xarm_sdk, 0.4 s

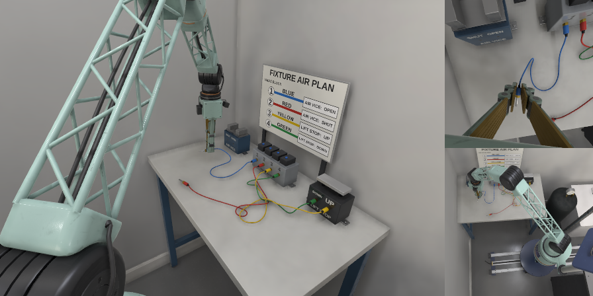R 674 -597 928, 0 3 -100, -95 32 1, 13. Camera -235 -86 1485, 74 -47 -48, -54 -84 0
arm.set_servo_cartesian([673.6, -596.5, 928.0, 179.6, 1.9, -108.9])
arm.set_gripper_position(60)

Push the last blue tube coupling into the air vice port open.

arm.set_servo_cartesian([679.2, -605.4, 928.3, 180.3, 1.4, -136.4])
arm.set_gripper_position(34)
